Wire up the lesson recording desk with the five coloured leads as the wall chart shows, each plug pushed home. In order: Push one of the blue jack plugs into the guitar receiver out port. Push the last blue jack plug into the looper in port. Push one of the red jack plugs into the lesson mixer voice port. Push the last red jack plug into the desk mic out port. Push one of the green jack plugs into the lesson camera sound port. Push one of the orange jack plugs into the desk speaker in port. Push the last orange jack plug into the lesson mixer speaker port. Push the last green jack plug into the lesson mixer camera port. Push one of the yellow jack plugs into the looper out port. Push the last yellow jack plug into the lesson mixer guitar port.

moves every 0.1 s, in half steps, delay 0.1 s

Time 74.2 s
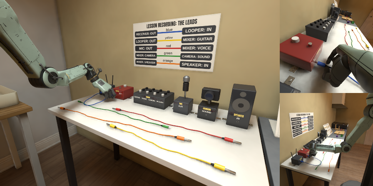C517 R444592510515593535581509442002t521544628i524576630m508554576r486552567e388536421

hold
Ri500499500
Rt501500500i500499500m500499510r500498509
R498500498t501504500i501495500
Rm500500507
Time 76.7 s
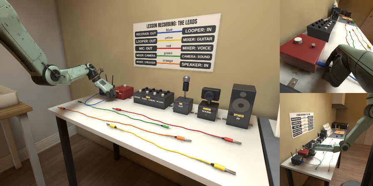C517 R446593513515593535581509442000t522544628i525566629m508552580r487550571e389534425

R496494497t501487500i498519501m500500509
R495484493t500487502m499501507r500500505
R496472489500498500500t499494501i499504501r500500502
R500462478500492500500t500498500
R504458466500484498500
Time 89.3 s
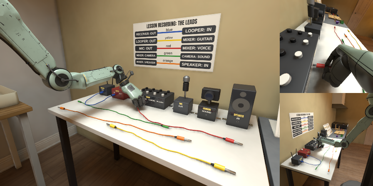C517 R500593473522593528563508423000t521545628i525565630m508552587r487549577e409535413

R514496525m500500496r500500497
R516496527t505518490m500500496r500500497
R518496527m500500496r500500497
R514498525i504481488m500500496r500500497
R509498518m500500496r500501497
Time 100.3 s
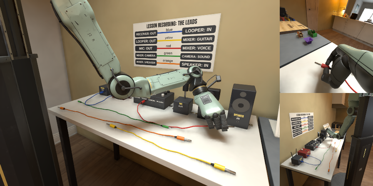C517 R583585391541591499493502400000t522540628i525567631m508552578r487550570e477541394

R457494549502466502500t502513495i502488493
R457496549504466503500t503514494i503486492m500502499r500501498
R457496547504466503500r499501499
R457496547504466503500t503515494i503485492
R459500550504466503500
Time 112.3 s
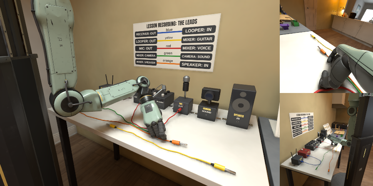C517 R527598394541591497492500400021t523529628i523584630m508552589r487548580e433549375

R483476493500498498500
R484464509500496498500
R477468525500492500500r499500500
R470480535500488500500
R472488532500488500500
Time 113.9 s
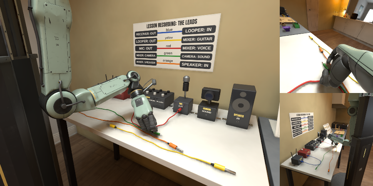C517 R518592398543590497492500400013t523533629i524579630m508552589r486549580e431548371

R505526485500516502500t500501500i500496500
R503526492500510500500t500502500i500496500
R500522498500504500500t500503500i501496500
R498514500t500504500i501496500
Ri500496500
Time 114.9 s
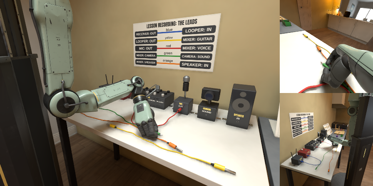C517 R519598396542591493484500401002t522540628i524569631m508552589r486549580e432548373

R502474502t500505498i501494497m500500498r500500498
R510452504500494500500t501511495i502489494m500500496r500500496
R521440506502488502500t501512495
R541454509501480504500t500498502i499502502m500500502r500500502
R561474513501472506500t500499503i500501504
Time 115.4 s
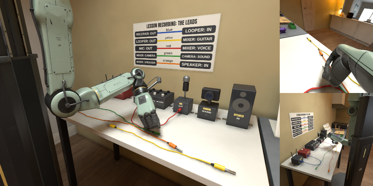C517 R524586397540592498493501400000t522547626i526562628m508552586r486549577e433549375

R564484515503468507500t500501503i500500503
R539492511502480502500t500504501
Rt500505500
Rt500503498i500497498m500500499r500500498
R500500500500500500500m500500497r500500496
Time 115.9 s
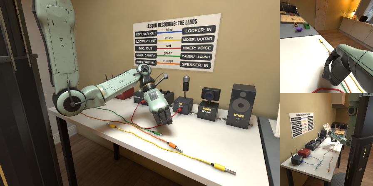C517 R532584400537593505508502400000t522548629i525563631m508552589r486549579e436549377

R502492500m500500496e502492500
R500478500m500500496r500500497e500478500
R500464500m500500497r500501497e500466500
R500452500m500500498e502460500
R500450500t500501499i500498499m500500498e502458500
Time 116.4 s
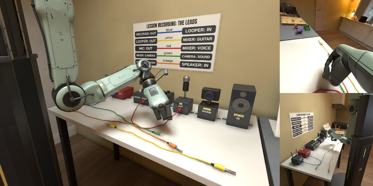C517 R532576400537593505508502400000t522547628i525562631m508552584r486550574e436542378

R500456500e500458500
R500460500e500458500
R500464500e500458500
R500474500e498460498
hold
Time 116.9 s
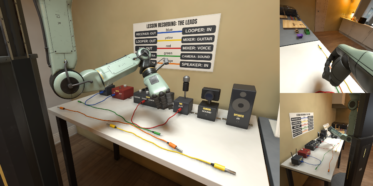C517 R532566400537593505508502400000t522547628i525562631m508552582r486550573e436530378

R500498500
hold
hold
R498500500
R492508501500504498500t500499500i500502500m500500501
R484518501500508498500t500491502i499511500m500500503r500499503
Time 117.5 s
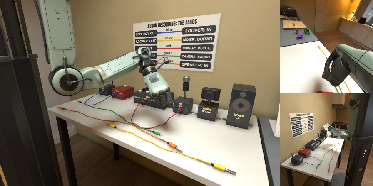C517 R532566400537593505508502400000t522547628i525562631m508552582r486550573e436530377

R475530502498512498500t501486500i498519500m500501504r500499506
R469544501498516498500t500484500i497519500m499501504
R465558502499518496500i498512500m499500505
R463566502499518496500t500495500i499504500
R469562501498514498500
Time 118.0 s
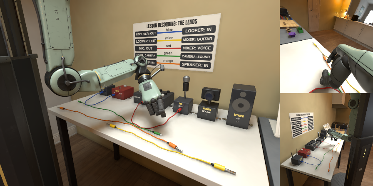C517 R524578400541591498494501400020t522529629i522584631m507553589r486549579e434530375

R478552500500512500500
R484536501500508500500
R489524502500504500500
R494512501
hold
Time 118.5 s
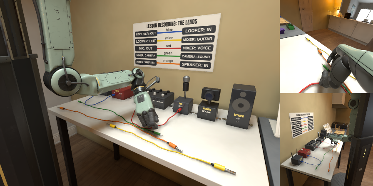C517 R519589400542591493485500401021t522529629i522584631m507553590r486549579e434530375

hold
hold
hold
R501504496500504500500t500503500i501496500
R499510492500508500500t500505500i501495500
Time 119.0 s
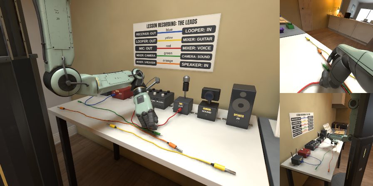C517 R519590400542591493484500401020t522529629i523583631m507553590r486549579e435530375

R497512491500510500500i501495500
R498512489500510500500i500495500
R500514490500508500500i500495500
R499514492500508500500t500501500
R499518494500506500500t500503500
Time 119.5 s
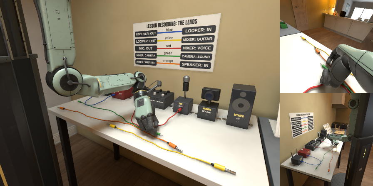C517 R518593397541591490475500403011t522534629i523576631m507552590r486549579e436530377

R499520496500504500500t500504500
R498520498t500501499i500497499m500500499
R500516500t500499500i500500499m501500500
R500510500t500499500i500499500
Rt500503499i500496499m500500499r500500499
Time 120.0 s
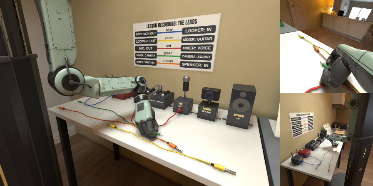C517 R518598396541591489473500404008t522536628i524574630m508552589r486549579e437530377

Rt500506498i501494498m500499496r500500496
Rt500501501i500501501m499500500r500499501
Rm500500502
Rt500498502i500500502
Rt500502501i500497501
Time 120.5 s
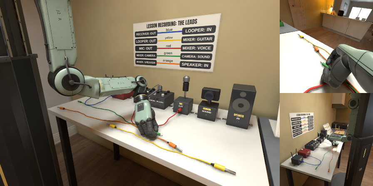C517 R518598396541591489473500404004t523540628i524572630m508552589r486548580e437530377

Rt499504501i500496501
Rt499505500i500495500
Rt499500500i500495500
Rt500503498i501496498m500500499r500501499
Rt501509496i502491495m500500497r500500497
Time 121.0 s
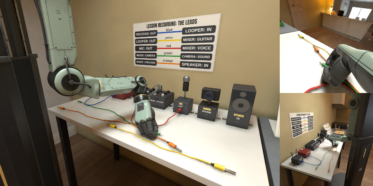C517 R518598396541591489473500404000t522542628i524569631m508552589r486548580e437530377

Rt502515493i503486492m500500496r500500496
Rt502514493m500500496
Rm500500496r500500496
R502502500t502514493i502486492m500500496
Rm500500496r500500497
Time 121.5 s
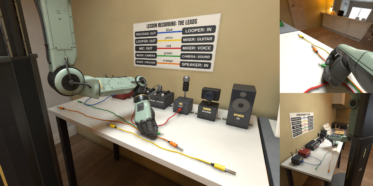C517 R518598396541591489473500404000t522545628i526568630m508552583r486548574e437530377

Rm500500496r500501497
hold
R500500500m500500496r500501497
R500486500
R504470501m500501498r500501497
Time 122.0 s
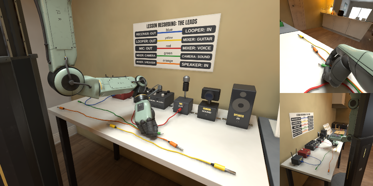C517 R518596396541591489474500404000t522545628i525568630m508552577r486549570e436530377

R510452502500496500500t502510495i501490494m500502499
R520442503502488502500t501506497i500493497m500502499r500501498
R537456506501478504500t502507497r500502499
R553474511501470504500t502509496i502491496
R560484514503468505500t502510495i502490494
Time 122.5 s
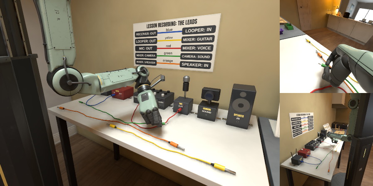C517 R526585398539592497489501401000t522544628i525567631m508554576r486552567e436530377

R560488514503466505500t502512494i502488493
R560492514501464504500t502513493i502487492
R560494514501466504500t502515492i503486491
R560494514501466506500
R562496515501466506500
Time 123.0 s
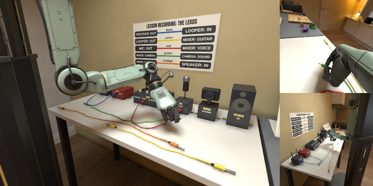C517 R543583403532594510521503402000t522545628i525567631m508554576r486552567e441530381

R562498515501466504500
R560500514501464504500
R560502516499464506500
R562504517499466506500
R564506517499466506500
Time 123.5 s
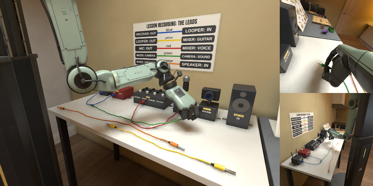C517 R560583407520596519552506415000t522545628i526567631m508554576r486552567e450529385

R562506517499466506500
R560508516499466504500
R556512516499468504500
R550520519499474504500
R541528519500482502500
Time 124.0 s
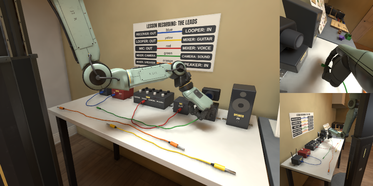C517 R575586412508597522575509434000t522545628i526567631m508554576r486552567e463527388

R526528517500490500500
R512522512
R503512507
R500504502t503512493i501488493
Rt502508496i500492496
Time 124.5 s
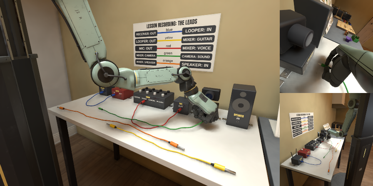C517 R579591415507597522577509437000t522545628i526567631m508554576r486552567e467526390

Rt502506497i500494497
hold
hold
hold
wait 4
R505500509500496500500
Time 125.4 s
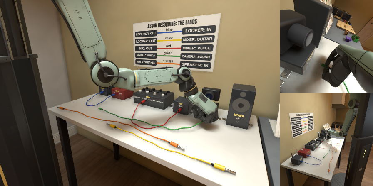C517 R579591415507597523577509437000t522544628i525567631m508554576r486552567e467526390

R509500516500492500500
R513498518500490500500
R513498518500490500500
R511498520500490500500
R511498520502492498500
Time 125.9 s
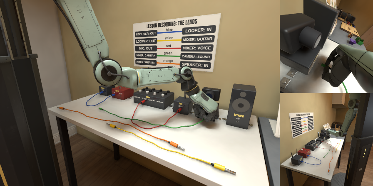C517 R582591420505597523583509444000t522544628i525567631m508554576r486552567e470525391

R509498516
R508500510
R505502507502500498500
R501502504507500497500
R502502502507500495500t502507496i501493496
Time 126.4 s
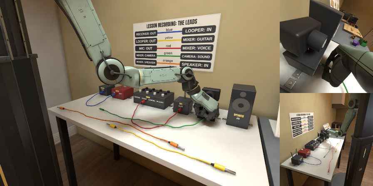C517 R583591423506596526584509446000t522544628i525567631m508554576r486552567e471524392

R502502502505500497500t502509495i501491495
R502500502502500498500t502511495i502490495
Rt502512494i502489494
Rt503514493i503487493
Rt503515492i503486491
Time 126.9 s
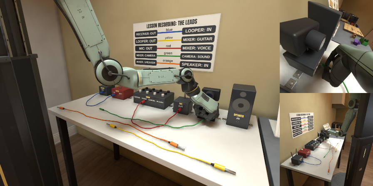C517 R584591423508596528584509446000t522545628i526568631m508554576r486552567e471525391

hold
Ri501485490
Rt503513493i503487492
Rt503514492i503486491
R502500502500502500500t503516490i503483489
